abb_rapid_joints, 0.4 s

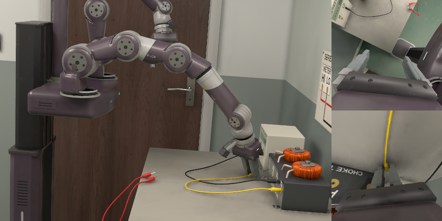R joints 0 69 19 50 36 29 -74, 649 -126 17, 31 29 -91, -69 72 -1, 18. L joints 8 -10 4 134 27 48 81, 317 147 329, 14 -32 -94, -96 -29 -5, 94. Torso joints 820. Base. Camera 422 -1832 560, -5 98 -20, 100 6 6
T_ROB_R: MoveAbsJ [0.2,68.6,18.6,49.6,36.1,29.4,-73.9], vmax, fine, tool0;
T_ROB_R: g_MoveTo 17.9;
T_ROB_L: MoveAbsJ [7.8,-9.9,4.4,134.3,27.0,48.5,81.1], vmax, fine, tool0;
T_ROB_L: g_MoveTo 94.0;
Set_torso [820.2];
Set_base [0.0,0.0,0.0];

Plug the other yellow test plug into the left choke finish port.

T_ROB_R: MoveAbsJ [0.4,68.7,19.1,49.6,36.6,29.0,-74.6], vmax, fine, tool0;
T_ROB_R: g_MoveTo 17.8;
T_ROB_L: MoveAbsJ [7.8,-10.0,4.4,134.3,27.0,48.5,81.1], vmax, fine, tool0;
Set_base [-0.1,0.1,0.0];
